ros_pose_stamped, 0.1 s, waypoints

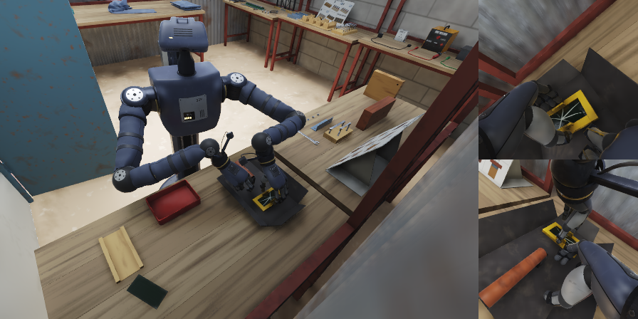R 470 75 32, -12 25 -96, 85 52 3, 61, tips 15 9 124, 24 85 125, 6 84 125, -10 40 66, -22 39 60. L 572 149 35, 0 0 -100, -98 -22 0, 57, tips 15 -11 125, 21 -83 126, 4 -83 125, -12 -84 122, -27 -86 109. Base. Camera 1007 -265 771, -62 37 -69, 44 89 8
right_pose: {position: {x: 0.4703, y: 0.0753, z: 0.0315}, orientation: {x: -0.483, y: -0.865, z: -0.080, w: 0.112}}
right_gripper: {position: 0.0607}
right_thumb: {thumb_x: 0.0151, thumb_y: 0.0089, thumb_z: 0.1244}
right_index: {index_x: 0.0238, index_y: 0.0848, index_z: 0.1254}
right_middle: {middle_x: 0.0059, middle_y: 0.0843, middle_z: 0.1253}
right_ring: {ring_x: -0.0099, ring_y: 0.0400, ring_z: 0.0657}
right_little: {little_x: -0.0216, little_y: 0.0389, little_z: 0.0599}
left_pose: {position: {x: 0.5723, y: 0.1490, z: 0.0348}, orientation: {x: -0.780, y: 0.626, z: -0.001, w: 0.002}}
left_gripper: {position: 0.0571}
left_thumb: {thumb_x: 0.0151, thumb_y: -0.0108, thumb_z: 0.1247}
left_index: {index_x: 0.0210, index_y: -0.0827, index_z: 0.1257}
left_middle: {middle_x: 0.0039, middle_y: -0.0830, middle_z: 0.1254}
left_ring: {ring_x: -0.0124, ring_y: -0.0835, ring_z: 0.1216}
left_little: {little_x: -0.0272, little_y: -0.0858, little_z: 0.1090}
base: {forward: 0.0000, left: 0.0000, turn_left: 0.000}

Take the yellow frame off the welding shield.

right_pose: {position: {x: 0.4705, y: 0.0754, z: 0.0244}, orientation: {x: -0.483, y: -0.865, z: -0.080, w: 0.112}}
right_gripper: {position: 0.0606}
right_thumb: {thumb_x: 0.0152, thumb_y: 0.0093, thumb_z: 0.1244}
right_index: {index_x: 0.0238, index_y: 0.0852, index_z: 0.1256}
right_middle: {middle_x: 0.0060, middle_y: 0.0845, middle_z: 0.1254}
right_ring: {ring_x: -0.0104, ring_y: 0.0406, ring_z: 0.0656}
right_little: {little_x: -0.0204, little_y: 0.0388, little_z: 0.0596}
left_pose: {position: {x: 0.5724, y: 0.1490, z: 0.0349}, orientation: {x: -0.778, y: 0.629, z: 0.000, w: 0.002}}
left_gripper: {position: 0.0366}
left_thumb: {thumb_x: 0.0151, thumb_y: -0.0228, thumb_z: 0.1247}
left_index: {index_x: 0.0210, index_y: -0.0707, index_z: 0.1257}
left_middle: {middle_x: 0.0039, middle_y: -0.0710, middle_z: 0.1254}
left_ring: {ring_x: -0.0124, ring_y: -0.0715, ring_z: 0.1216}
left_little: {little_x: -0.0272, little_y: -0.0728, little_z: 0.1090}
base: {forward: -0.0001, left: 0.0000, turn_left: -0.001}
